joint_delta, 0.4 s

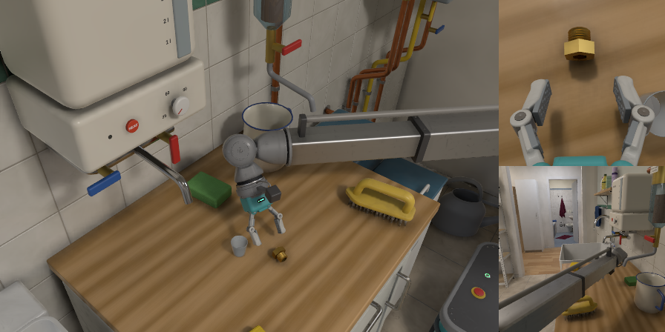R joints -47 265 259 35 -106 -111, 615 773 894, -59 17 -79, 28 96 0, 51. Torso joints 548. Camera 246 1290 1613, 49 -59 -64, -76 -65 1

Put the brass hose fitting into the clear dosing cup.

T496
